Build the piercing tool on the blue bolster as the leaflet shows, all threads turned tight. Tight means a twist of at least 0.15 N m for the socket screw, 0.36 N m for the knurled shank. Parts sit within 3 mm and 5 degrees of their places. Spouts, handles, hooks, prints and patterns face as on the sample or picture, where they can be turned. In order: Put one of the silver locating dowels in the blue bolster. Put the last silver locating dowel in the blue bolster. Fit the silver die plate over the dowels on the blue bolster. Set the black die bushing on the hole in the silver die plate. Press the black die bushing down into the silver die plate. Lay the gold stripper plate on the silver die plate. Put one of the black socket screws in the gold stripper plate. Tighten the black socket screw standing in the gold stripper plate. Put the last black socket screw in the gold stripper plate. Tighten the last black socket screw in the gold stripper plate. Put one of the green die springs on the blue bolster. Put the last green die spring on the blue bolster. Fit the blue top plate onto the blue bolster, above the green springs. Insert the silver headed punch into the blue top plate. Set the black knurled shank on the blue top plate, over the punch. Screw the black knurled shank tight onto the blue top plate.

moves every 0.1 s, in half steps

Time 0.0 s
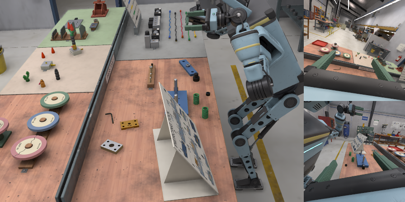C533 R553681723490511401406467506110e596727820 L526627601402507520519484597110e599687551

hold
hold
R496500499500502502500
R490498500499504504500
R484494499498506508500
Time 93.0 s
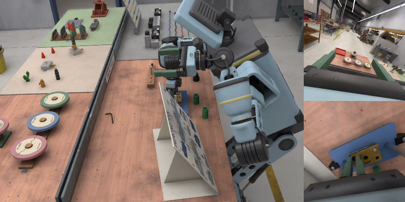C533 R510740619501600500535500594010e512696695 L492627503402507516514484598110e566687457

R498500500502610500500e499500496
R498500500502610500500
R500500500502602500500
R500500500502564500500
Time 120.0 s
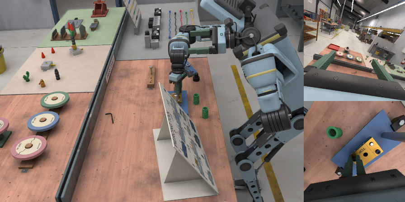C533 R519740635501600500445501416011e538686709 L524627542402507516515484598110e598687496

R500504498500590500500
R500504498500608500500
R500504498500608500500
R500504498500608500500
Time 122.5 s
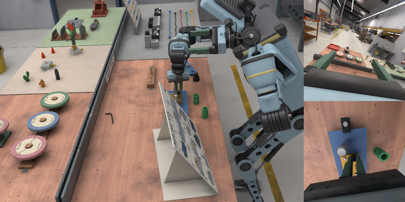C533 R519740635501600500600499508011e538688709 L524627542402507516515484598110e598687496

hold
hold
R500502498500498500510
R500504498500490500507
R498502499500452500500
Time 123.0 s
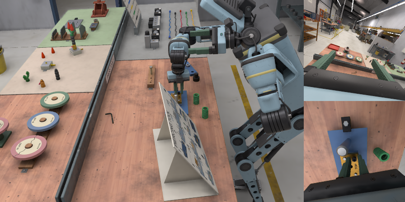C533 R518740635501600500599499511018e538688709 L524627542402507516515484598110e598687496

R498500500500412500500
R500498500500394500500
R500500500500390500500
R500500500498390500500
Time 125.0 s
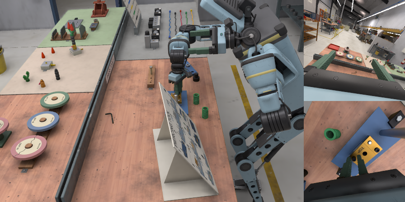C533 R518740635501600500448501415018e538685709 L524627542402507516515484598110e598687496

R500500500498390500500
R500498500500390500500
R500498500500396500482
R500500500500434500500
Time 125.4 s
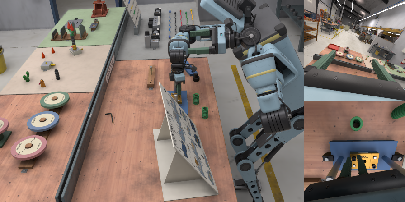C533 R518740635501600500525500403013e538685709 L524627542402507516515484598110e598687496

R500500500498482500500
R500500500500540500500
R500500500500586500500
R500500500500606500500
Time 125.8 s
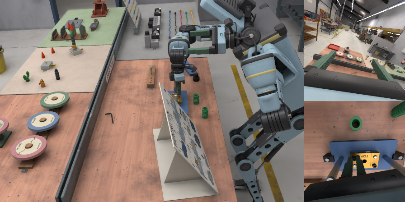C533 R518740635501600500504500400012e538686709 L524627542402507516515484598110e598687496

R500500498502612500500
R500500498502612500500
R500500498500610500500
R500500498500610500500e500496500
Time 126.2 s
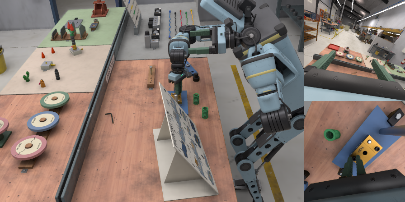C533 R518740635501600500429501430012e538686709 L524627542402507516515484598110e598687496

R500500498500612500500
R500500498500612500500
R500500498500612498500
R500500498500610498500
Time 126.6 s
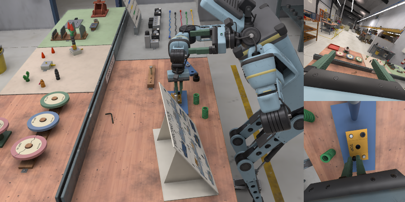C533 R518740635501600500400501506012e538686709 L524627542402507516515484598110e598687496

R500500498500610500500
R500500498500610500500
R498500499500612498500
R498500499501612498500
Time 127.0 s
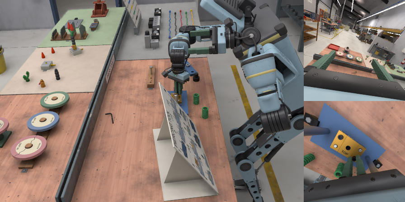C533 R519740635501600500437501578012e538687709 L524627542402507516515484598110e598687496

R498500499502612500500
R498500499500612500500e500496500
R498500499500612500500
R498502499502610500500
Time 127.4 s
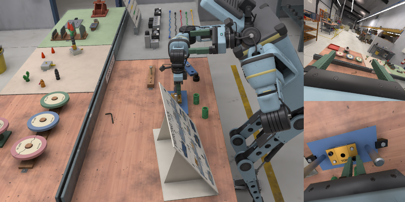C533 R519740635501600500516500599012e538687709 L524627542402507516515484598110e597687496

R498502499502610500500
R498502499502612500500
R498500500502612500500
R498500500502610500500
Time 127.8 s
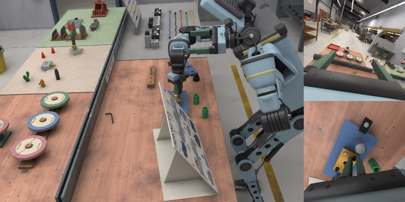C533 R519740635501600500584499554012e538687709 L524627542402507516515484598110e597687496

R498500500502604500500
R498500500500566500500
hold
hold
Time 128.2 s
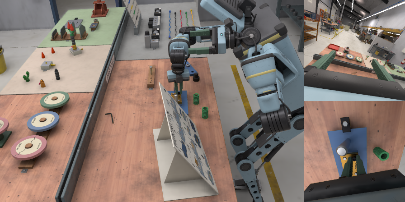C533 R519740635501600500600499507012e538688709 L524627542402507516515484598110e597687496

R498500500500500500500
R498500500500500500510
R498500500500498500506
R498500500500488500500
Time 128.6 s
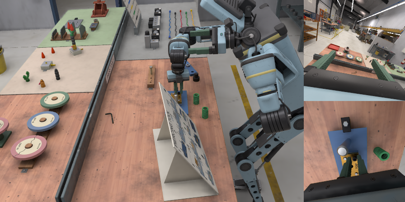C533 R518740635501600500600499509018e538688709 L524627542402507516515484598110e597687496

R500500500500450500500
R502500500500412500500
R502500500500394500500
R500500500500390500500
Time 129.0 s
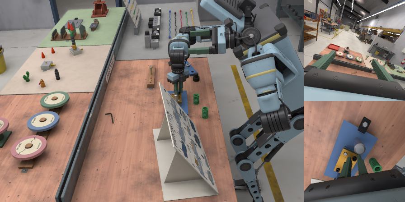C533 R518740635501600500574499567018e538688709 L524627542402507516515484598110e597687496

R500500500498388500500
R500500500498390500500
R500500500500390500500
R500500500500390500500
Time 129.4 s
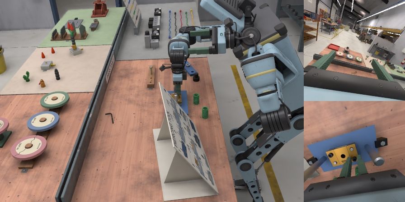C533 R518740635501600500500500600018e538687709 L524627542402507516515484598110e597687496

R500502500498390500500e499490502
R500502500498390500500
R500500500498390500500
R500498500499390502500
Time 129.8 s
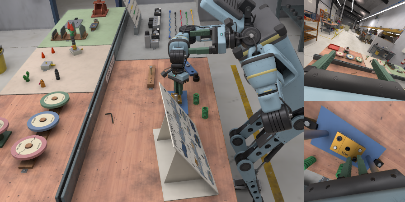C533 R518740635501600500427501568018e538686709 L524627542402507516515484598110e598687496

R500500500499390502500
R500500500500390500500
R500500500500390500500
R500500500500390500500
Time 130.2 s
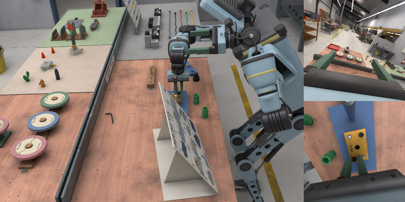C533 R518740635501600500400501492018e538686709 L524627542402507516515484598110e598687496

R500500500498390500500
R500500500498390500500
R500500500500390500500
R500500500500388500500
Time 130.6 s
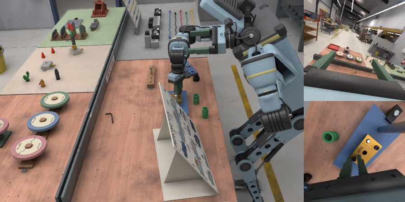C533 R518740635501600500439501421018e538686709 L524627542402507516515484598110e598687496

R500500500498390500500
R500500500498390500500
R500500500500390502500e500492502
R500500500500396502482
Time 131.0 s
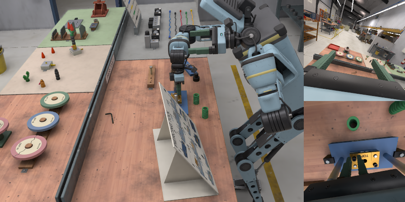C533 R518740635500600500517500401018e538686709 L524627542402507516515484598110e598687496

R500500500500434500500
R500500500500482498500
R500500500500540500500
R500500500500586500500
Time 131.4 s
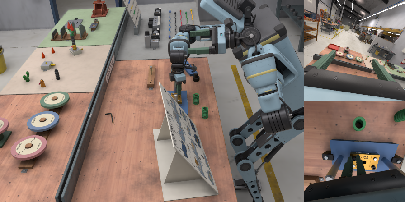C533 R518740635501600500514500401012e538685709 L524627542402507516515484598110e598687496

R500500500500608498500
R500500498500612500500
R500500498500612500500
R500500498500610500500
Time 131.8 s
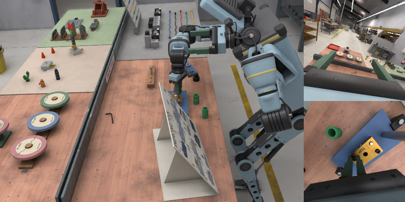C533 R518740635501600500436500423012e538686709 L524627542402507516515484598110e598687496

R500500498502610500500
R500500498500610498500
R500500498500612498500
R500500498500612500500
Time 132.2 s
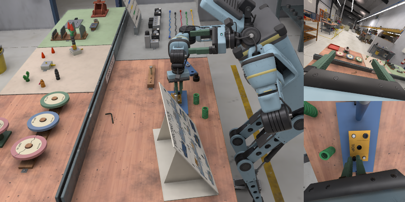C533 R518740635501600500400501496012e538687709 L524627542402507516515484598110e598687496

R500500498502610500500e501494498
R500500498501610498500
R500500498500612500500
R498500499500612500500
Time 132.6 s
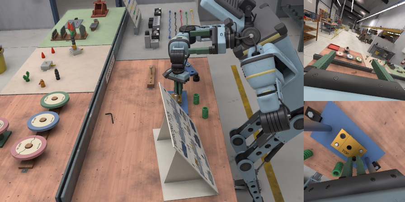C533 R519740635501600500430501571012e538686709 L524627542402507516515484598110e597688496

R498500499500610500500
R498500499500610500500
R498500499500612500500
R498500499500612500500
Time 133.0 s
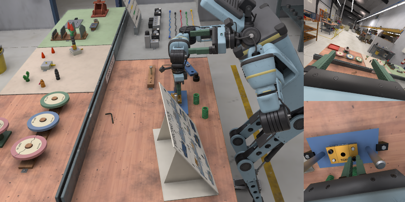C533 R519740635501600500506500600012e538687709 L524627542402507516515484598110e597687496

R498500499500610500500
R498500499502612500500e500498498
R498500499502612500500
R498500499502610500500
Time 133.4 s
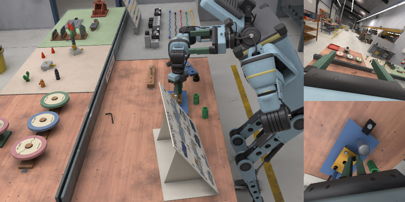C533 R519740635501600500578499563012e538687709 L524627542402507516515484598110e597687496

R498500500502610500500
R498500500500604500500
R498500500500566500500
hold
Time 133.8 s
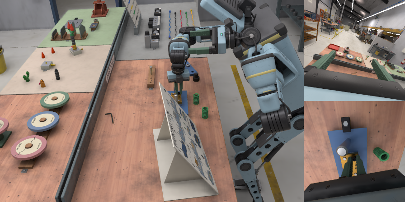C533 R519740635501600500600499508012e538688709 L524627542402507516515484598110e597687496

hold
hold
R498500500500498500510
R498500500500488500506
R500500500500450500500
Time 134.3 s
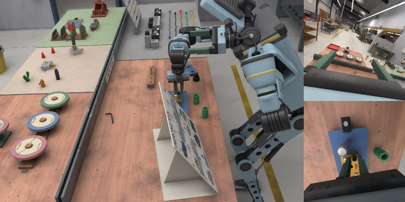C533 R518740635500600500599500511021e538688709 L524627542402507516515484598110e597687496

R500500500500412500500
R500500500500392500500
R500500500500390500500
R500500500500390500500
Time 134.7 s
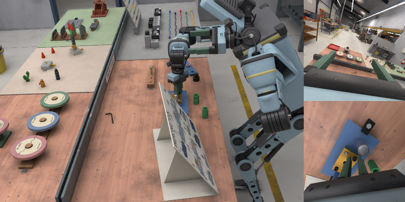C533 R518740635501600500566499575018e538688709 L524627542402507516515484598110e597687496

R500500500498390500500
R500500500498390500500
R500500500500390500500
R500500500500390502500e500490498
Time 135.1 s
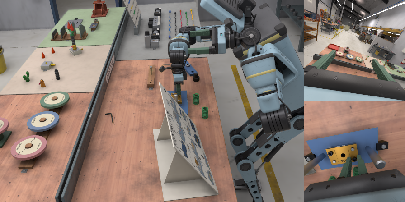C533 R518740635501600500490500599018e538687709 L524627542402507516515484598110e597687496

R500500500498390500500
R500500500498390500500
R500502500498388500500
R500500500500390500500
